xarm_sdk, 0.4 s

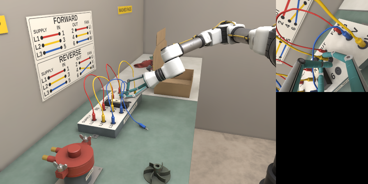R 675 -272 85, 86 11 -50, -49 -6 -87, 19, tips 0 28 181, 10 2 199, -10 2 198. Base. Camera 313 638 514, 27 -88 -40, -96 -29 0
arm.set_servo_cartesian([675.3, -272.0, 84.8, -119.9, 0.0, -82.9])
arm.set_gripper_position(95)
arm.move_thumb(0.0, 27.6, 180.7)
arm.move_index(10.3, 1.6, 198.8)
arm.move_middle(-10.1, 1.9, 198.4)
base.move(0.0, 0.0, 0.0)

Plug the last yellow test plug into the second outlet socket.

arm.set_servo_cartesian([675.0, -272.5, 81.1, -119.8, 0.0, -82.9])
arm.set_gripper_position(22)
arm.move_thumb(0.0, 27.7, 180.5)
arm.move_index(-2.7, 0.6, 194.8)
arm.move_middle(3.5, 0.5, 193.6)
